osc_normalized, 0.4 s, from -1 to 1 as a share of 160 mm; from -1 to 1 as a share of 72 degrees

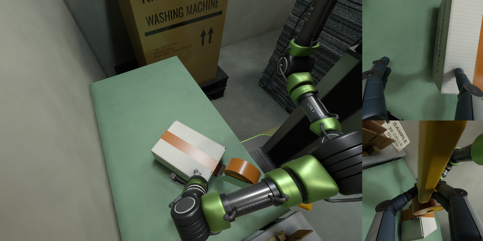R 430 176 995, 100 2 -7, 7 -33 94, 15, tips 0 -15 143, 12 18 147, -12 16 147. L 673 66 915, 16 -28 -95, -82 -57 3, 126, tips 0 75 145, 12 -74 147, -12 -73 147. Base. Camera 700 182 1553, -16 -53 -84, -93 36 -5

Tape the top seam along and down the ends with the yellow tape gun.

[0.011, -0.017, 0.035, -0.131, -0.085, -0.018, 0.99, 0.000, 0.000, 0.000, 0.000, -0.012, -0.011, 0.000, 0.000, 0.000, 0.000, 0.000, 0.000, 0.000, 0.000, 0.000, -0.85, 0.000, 0.000, 0.000, 0.000, 0.000, 0.000, 0.000, 0.000, 0.000, 0.000, 0.000, 0.000]
